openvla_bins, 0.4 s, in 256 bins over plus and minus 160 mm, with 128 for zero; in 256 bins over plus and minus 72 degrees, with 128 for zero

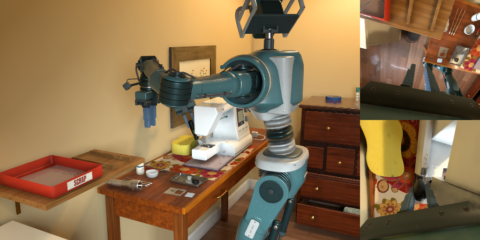R 62 23 1962, 34 92 19, 93 -30 -20, 25. L -107 12 1318, 1 98 22, 48 -20 85, 24. Base. Camera 1382, -2 -98 -21

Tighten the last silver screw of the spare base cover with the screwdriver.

127 129 127 99 50 112 1 128 128 128 128 128 128 57 128 128 128
